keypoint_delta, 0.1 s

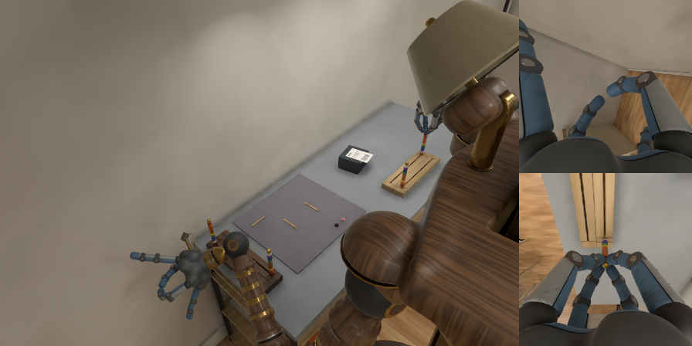R 704 998 1458, 0 100 0, 4 0 100, 12, tips 0 -15 179, 16 1 179, -2 17 179, -16 0 180. L -410 957 637, -89 36 -26, -16 28 95, 12, tips 0 16 163, 144 0 159, 0 -16 163, -143 0 160. Base. Camera 2023, -6 63 77, 100 10 0

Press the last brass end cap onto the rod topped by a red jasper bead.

R500501500500499492501499508t500494500i506500500m500506500r493500500 L500500500t500500500i502500498m500500499r496500496 B500500500
